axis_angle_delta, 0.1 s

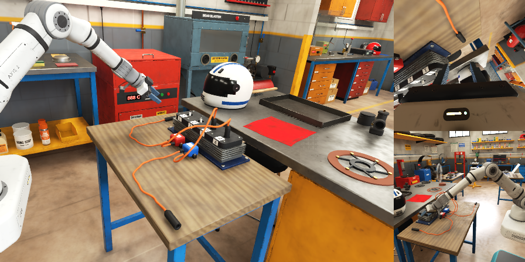R 684 468 151, 74 14 -65, 12 93 34, 52. Base. Camera 338 -698 530, 40 82 -41, 91 -41 8

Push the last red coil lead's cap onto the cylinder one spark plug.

position: 1.0 1.3 -2.3; rotation: -0.64 -0.18 0.74 10.7
base: 0.0 0.0 0.0
